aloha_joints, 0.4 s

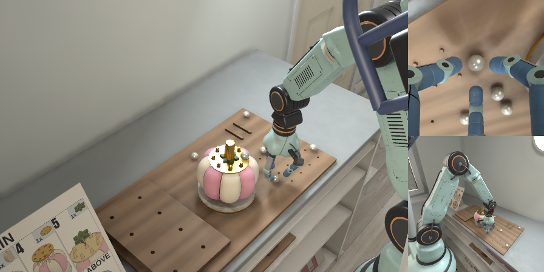R joints 15 18 122 4 32 -51, 372 -102 49, 0 0 -100, 84 54 0, 37, tips 0 -27 146, 23 13 146, -23 13 146. Torso joints 269. Base. Camera -87 742 970, 50 -58 -65, -75 -67 2
[0.257, 0.312, 2.136, 0.074, 0.553, -0.885, 0.26, 0.000, -0.027, 0.146, 0.023, 0.013, 0.146, -0.023, 0.013, 0.146, 0.269, 0.000, 0.000, 0.000]

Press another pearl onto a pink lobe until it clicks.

[0.251, 0.336, 2.148, 0.077, 0.517, -0.882, 0.20, 0.000, -0.022, 0.146, 0.019, 0.011, 0.146, -0.020, 0.011, 0.146, 0.269, 0.000, 0.000, 0.000]
